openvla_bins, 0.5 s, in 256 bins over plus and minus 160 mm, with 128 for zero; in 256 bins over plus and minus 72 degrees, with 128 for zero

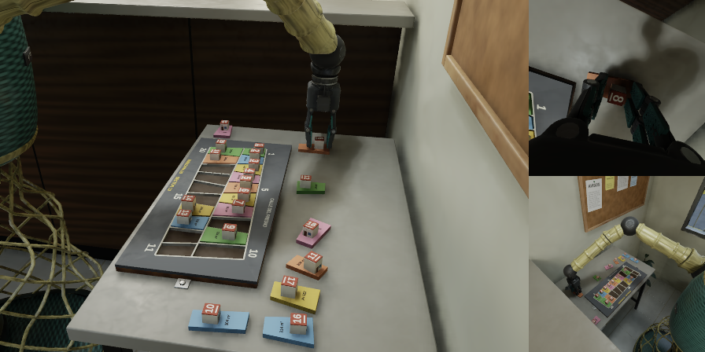R 146 -101 1217, -2 88 48, 100 6 -7, 40. Base. Camera 541, 1 -87 -49

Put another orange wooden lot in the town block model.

128 132 130 128 128 128 0 128 128 128
